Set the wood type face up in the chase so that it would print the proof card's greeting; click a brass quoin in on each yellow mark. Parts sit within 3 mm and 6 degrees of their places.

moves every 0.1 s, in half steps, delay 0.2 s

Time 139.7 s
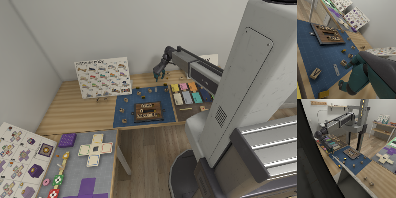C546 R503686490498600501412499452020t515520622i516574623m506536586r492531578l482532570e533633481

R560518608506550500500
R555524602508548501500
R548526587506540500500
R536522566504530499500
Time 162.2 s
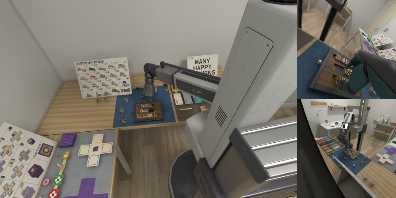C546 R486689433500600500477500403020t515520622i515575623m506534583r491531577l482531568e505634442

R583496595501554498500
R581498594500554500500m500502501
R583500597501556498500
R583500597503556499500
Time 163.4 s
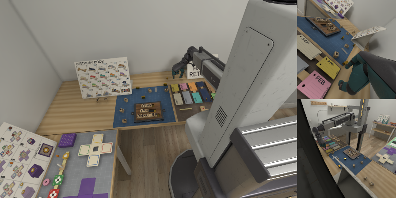C546 R540689495500600499400500492021t515520622i515576623m506537586r491531579l482533570e571635477

R530518536501520498500
R515512518501510498500
R504506508
hold
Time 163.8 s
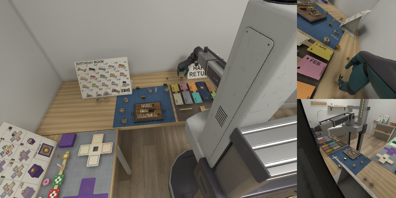C546 R551694507500600499401500516021t515520622i515576623m506537586r491531579l482533570e580639482

R500502500
hold
hold
hold
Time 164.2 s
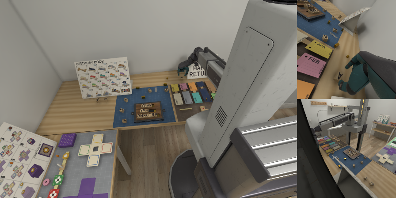C546 R552695508500600500402500518021t515520622i515576623m506537586r491531579l482533570e580639482

hold
R500500500
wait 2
R497506501499502502500
R498514499
R498520499500502500500
R500522500t500501500
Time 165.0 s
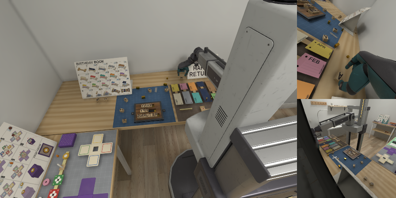C546 R551695508500600500402500518021t515520622i515576623m506537586r491531579l482533570e580640482

R500522500502502501500t500505500i500497500
R499520502
R501516503
R502512501t500504500i500498500
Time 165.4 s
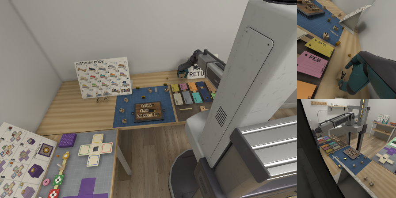C546 R551700508499600500402499520018t515523622i516574623m506537586r491531579l482533570e580645481

Ri499498500
Rt499504500
R499500502t500504500i500498500
Rt500504500
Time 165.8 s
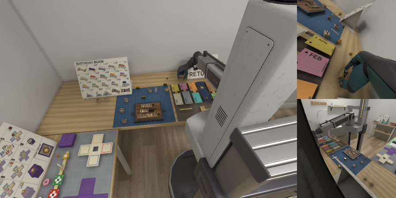C546 R551702508499600500402499520013t516526622i515572623m506537586r491531579l482533570e580646481

Rt500504500i500498500
Rt500500499i500502500
Rt500506498i500495500m500499499r500500498l501499499
Rt501512496i502487498m500498496r500499496l501499496
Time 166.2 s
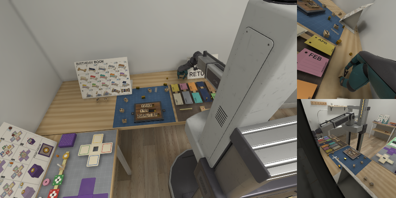C546 R551702508499600500402499520009t515530622i515571623m506537586r491531579l482533570e580646482

Rt501517494i502483497l502499496
R502494501t502516494m500498496r500499496l502499496
R500486500t502518493i502483496m500498496r500499496l502500496
R497476497498498499500t502518494m500498496r500499496l501499496
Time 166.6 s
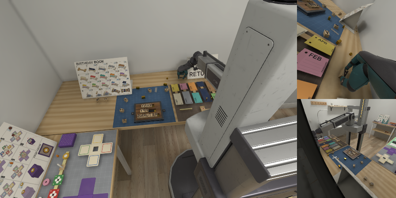C546 R551702508499600500402499520006t515531621i515569623m506535584r491530576l482532567e580646481

R491466488498492499500m500499496r500499496l501499496
R478460471500482500500m500499496r500499496l500499496
R463458455500472500500t502517494m500499496r500499496
R447462435500460500500m500499496r500499496l500500497
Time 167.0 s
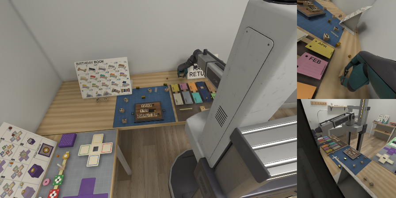C546 R549696506500600500401500515004t515532621i515570623m507533579r492529572l484530562e578640480

R435468420499450502500m500499496r500499496
R427476411499444502500m500499496r500500496l501501498
R424484408497442501500
R423492405497442501500m500500497r500500497
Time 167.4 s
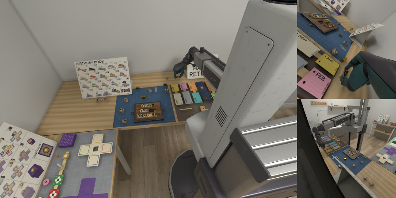C546 R539689492500600501401500488004t515532621i515570623m507532575r492528568l483530558e569634475

R421496404500440500500
R421498404498440499500
R421500404497440501500
R421500404497440501500
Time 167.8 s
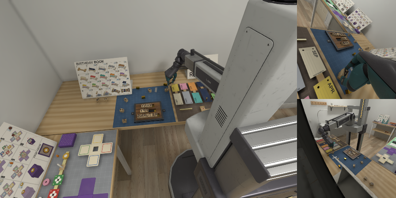C546 R521686471500600501416501446003t515532621i515570623m507532571r492528566l484531557e550632465

R423502405497442501500
R423508405497442501500
R425512406497442501500
R428518409497444501500
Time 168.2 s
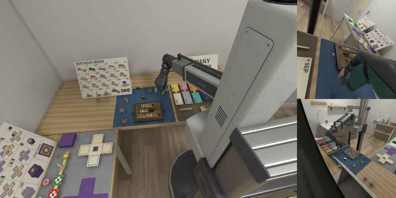C546 R504686450500600501448501415003t515532621i515570623m507532571r492528565l484531556e527632453

R431524414497448501500
R444526431497458501500
R458524449497468501500
R475518470497480501500
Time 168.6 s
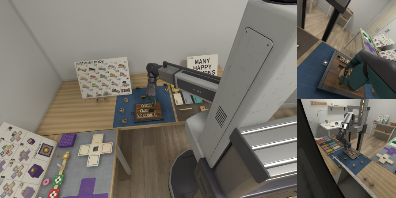C546 R486691427500600500492500400003t515532621i515570623m507532571r492528565l484531556e500637436

R489512488499490502500
R497506497
hold
hold
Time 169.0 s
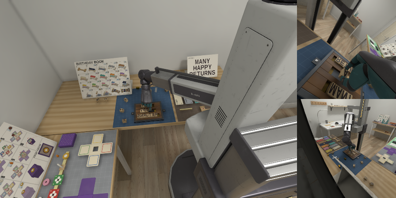C546 R481695421500600500506500400003t515532621i515570623m507532571r492528565l484531556e494639432

hold
hold
hold
R503498503
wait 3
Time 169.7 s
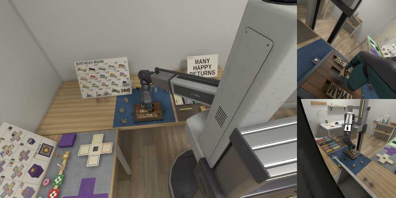C546 R481695421499600500505500400003t515532621i515570623m507532571r492528565l484531556e494639432

R501502503
R503506503498502499500
R503508503
R501508503500502500500
R501508503
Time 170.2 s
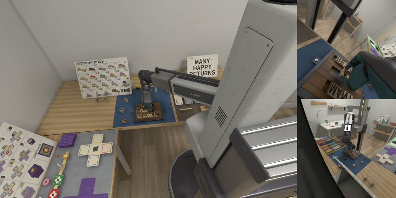C546 R481695422500600499505499400003t515532621i515570623m507532571r492528565l484531556e495640433

R501508503
R501510503
R502510501
R502508501
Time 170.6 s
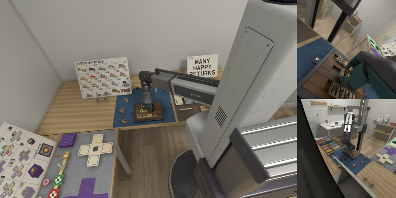C546 R481697422500600499504499400003t515532621i515570623m507532571r492528565l484531556e495641433

R501508503
R499508502
R495508502
R495506502
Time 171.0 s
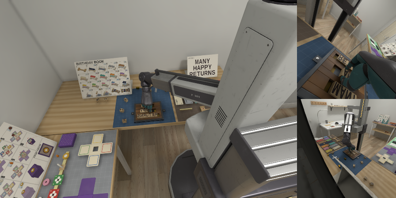C546 R481699422500600500504500400003t515533621i515570623m507532571r492528565l484531556e495643433

hold
hold
hold
R499498502t501508498i501490499
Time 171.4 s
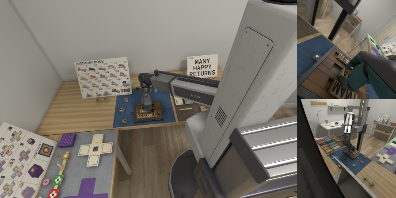C546 R480701422500600499504499400003t515533621i515570623m507532571r492528565l484531556e494644433

Rt501500500i500499500r500500499
Rt500499500i500501500r500500499
Rr499500500
Rt500499500i500501500r499500500
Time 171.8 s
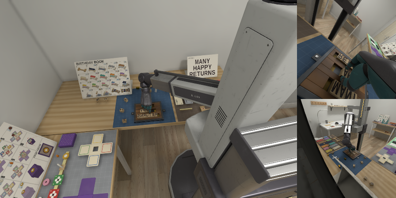C546 R480701422500600500504500400004t515532622i515571623m507532570r492528565l484531556e493644433

Rr500500499
R502498501t500498500i500502500r500500499
R501498498
Rm500500501r500500501l500500501
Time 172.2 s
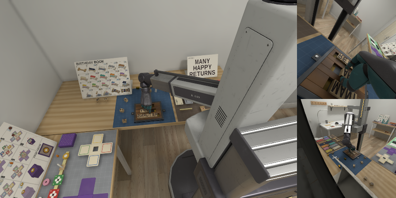C546 R480701422500600500504500400007t515530622i515573623m507532570r492528566l484531557e494644433

Rt500495500m500500506r500500503l499500502
Rt500494500m500502510l499500509
Ri500499500m500502508r500502506l499500506
Rt500495501i500498500r500502506l500501506
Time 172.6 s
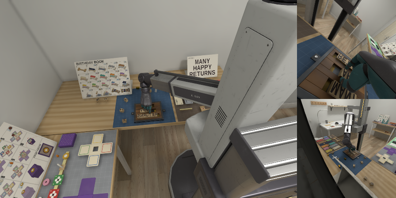C546 R480700421500600500504500400010t515528622i515574623m507532572r492528567l483531557e493644433

R501498503t500494501m500501503r500502505l500501504
R503494503m500501503r500501504l500501505
R501486503t500494501i500499500
R501476504t500494501m499501503l500500502
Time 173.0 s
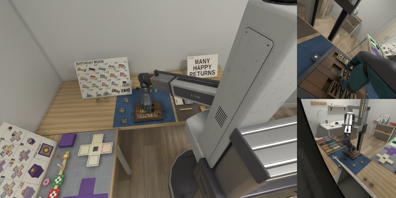C546 R480700421500600500504500400012t515526621i515573623m507534580r492530574l482532565e493644432

R494470500500508500500t500492500i500502500m499501503l500500502
R481466493500518500500t500497500r499501501
R465466486500534500500t500500499m500501503l500501502
R449472478500552500500t500502500m500501502l500501502
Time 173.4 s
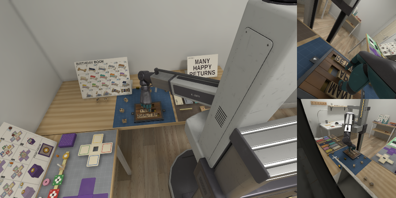C546 R479695421500600500501500400019t515520622i515573623m506535584r492530576l482532568e494640432

R433480472500568500500
R422488468499578502500
R417494464499582502500
R419498465499582502500
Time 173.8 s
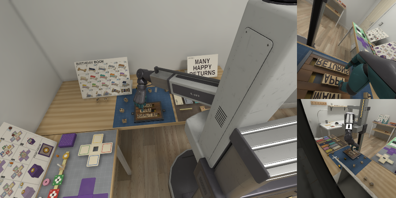C546 R468689416501600500465501406021t515520622i515575623m506536586r491531578l482532570e493634427

R418504467499582502500
R418512467501582503500
R430518471501572503500
R445520476501558504500
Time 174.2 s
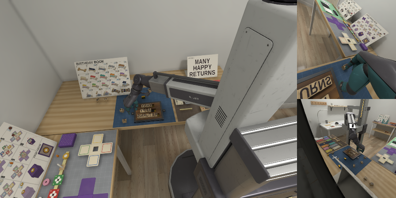C546 R447689407502600500413501452020t515520622i515575623m506536586r491532578l482532570e489634408

R462518482501540504500
R480512491501522503500
R492508497501510503500
hold
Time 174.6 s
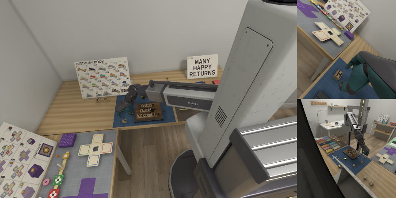C546 R436693402500600499401500488020t515520622i515575623m506536586r491532578l482532570e485638398

R501500503
R501500503500500500500
hold
hold
R501502503
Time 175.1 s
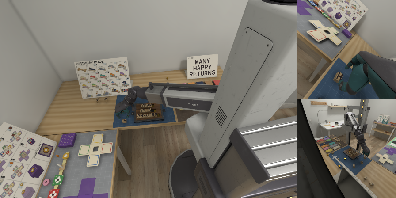C546 R435694402500600500400500491020t515520622i515575623m506536586r491532578l482532570e485638398

R502508501500502500500
R500516500
R500522500
R501522503t500504500i500497500
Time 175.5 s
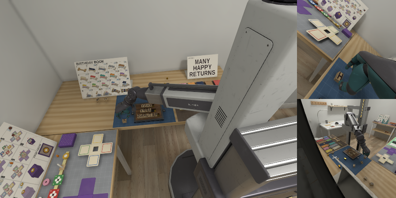C546 R435696401500600500400500492020t515520622i515575623m506536586r491532578l482532570e485640397

R501520503t500505500i500495500
R501518503
R501514503t500504500i500495500
R501506503t500504500i500495500
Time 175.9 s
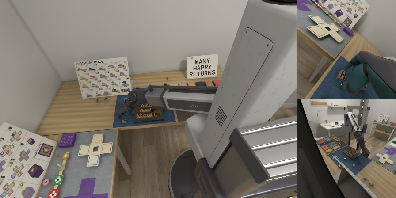C546 R435701401500600500400500491014t515524622i515571623m506536586r491532578l482532570e484644397

Rt500504500i500495500
Rt499504500i500495499
Rt500503499
Rt501510497i502489498m500499497r500499497l501499498
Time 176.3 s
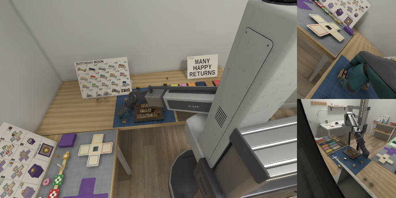C546 R435702402500600500400500492010t515526622i515567623m506536586r491532578l482532570e484645397

Rt502517494i503483496m500498496r501499496l502499496
Rt502519494i503482496m500498496
Rt502518494m500498496r500499496l502500496
Rm501498496r500499496l501499496
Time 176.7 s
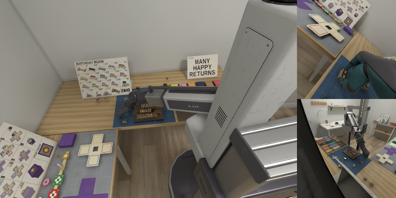C546 R435702402500600500400500492007t515528622i516565623m506534583r492531575l483531566e484645397

R502496501t502517494m501499496r500499496
R502490501m501499496r500499496l501499496
R503480503500498500500m500499496r500499496l501500496
R509468505500494500500m500499496r500499496
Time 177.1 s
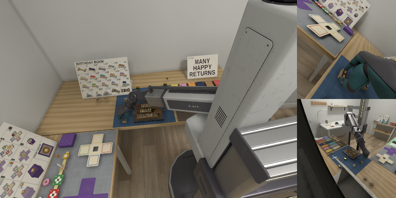C546 R435702401500600500400500492006t515528622i516566623m507533579r492530572l483530563e484645397

R522460510500482500500m500499496r500499496l500500498
R539454516500468500500m500499496r500499496l500500498
R557458524500452500500
R574468530498436499500m500500497r500500497l500501499
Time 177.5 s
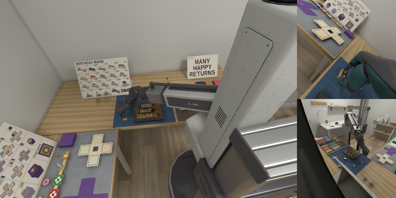C546 R438694403500600500402500481005t515528622i516566623m507532574r492528568l484530558e486639399

R585480534498426499500
R589490536498422499500
R591496536498420499500m500501498r500501498
R591502536499422497500
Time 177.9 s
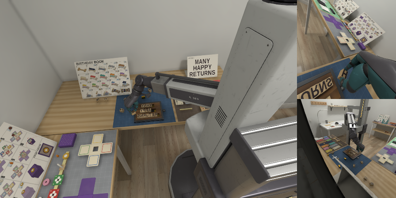C546 R455688409499600501422500437005t515528622i516566623m507532571r492528565l483531557e494633412

R589510536499424497500
R585516534499424497500
R572520530501436498500
R559524525501448498500
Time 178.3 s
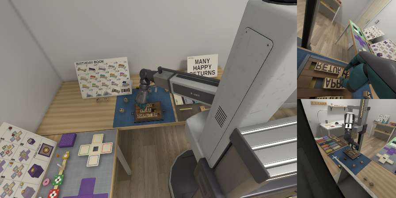C546 R474689416498600500470500404006t515528622i516566623m507532569r492529564l483531556e498634426

R540522518499466496500
R522516510499482496500
R509510503501492498500
hold
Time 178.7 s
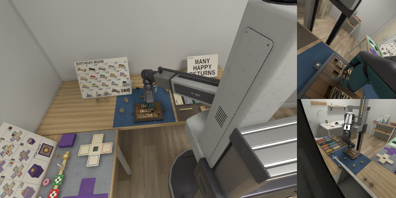C546 R486694420499600500504500400006t515528622i516566623m507532569r492529564l483531556e499638431

R501500503
hold
Rt503516495r499500498
R501502503
R501506503498504499500
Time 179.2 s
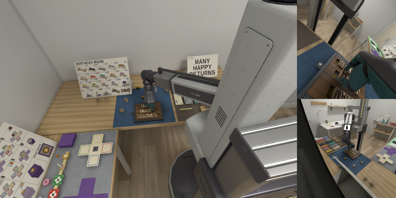C546 R486695421500600500506500400006t516528622i516566623m507532569r492529564l483531556e499639431

R503508503
R503508503
R501508503
R501510503
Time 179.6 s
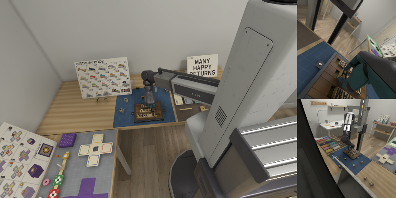C546 R486696421500600499504499400006t517528622i516566623m507532569r492529564l483531556e499640432

R502510501
R502508501
R501508503
R501508503
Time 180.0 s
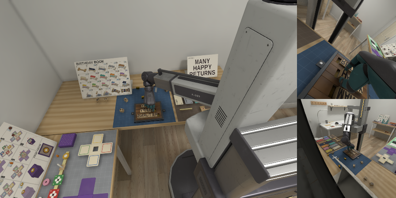C546 R486698421500600499504499400006t517528622i516566623m507532569r492529564l483531556e499642432

R497508501
R495508502
R495504502
hold
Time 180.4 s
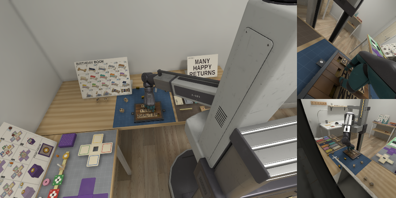C546 R485700421500600499504499400006t517528622i516566623m507532569r492529564l483531556e499643432

hold
Rt501515495
Rt501507498i501492498r500500499
Rt501500500i500501500r499500500l499500500
Rt500499500r499500500l499500500
Rr500500499l501500500
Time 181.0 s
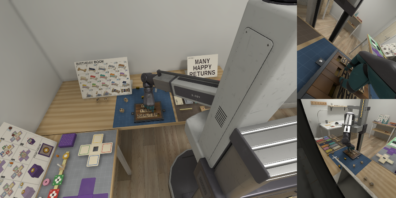C546 R485700421500600499504499400006t517528622i516566623m507532570r492529564l483531556e498644432

Rt500499500i500501500r501500500l501500500
Rt500499500
R500500500t500497500i500502500
Rt500498500
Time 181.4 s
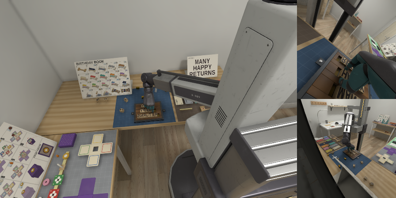C546 R485700421500600499504499400009t517526622i516568623m507532570r492529564l482531556e498644432

Ri500502500m500500503r499500503l500500502
R502498501t499500500m500501507r499501504l500501504
Rr500500503
Ri499500500m499501507r500500504l500500507
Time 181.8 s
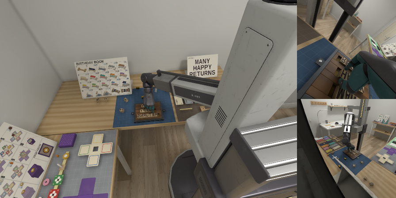C546 R485700420500600499504499400012t517524622i516570623m507533572r492529567l482531558e498644432

Rm499502507r500500505
R501496503m499502507r500500505l500499507
R501490503t499500500m500502507r500501503l500500505
R502482501r500501503l500501505
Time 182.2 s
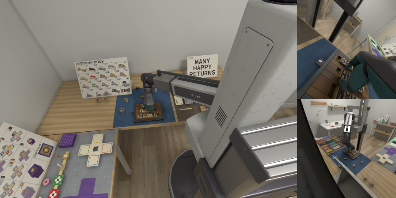C546 R485700420500600499504499400013t516524622i515571623m506534581r492529573l482531564e498644432

R501476503500502500500t499498500i499502500m500501503r500501503
R496472511500510500500t500496500i500505500m500501502
R492470523500520500500t500496500i500504500r500501502l500501502
R486472535500536500500
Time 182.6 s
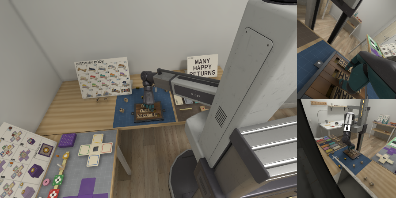C546 R484695421500600500501500400016t515523622i515572623m506536586r492530577l482532569e498639432

R478478550500552500500l500500502
R474486563500566500500
R471492570499576502500
R468496572499578502500
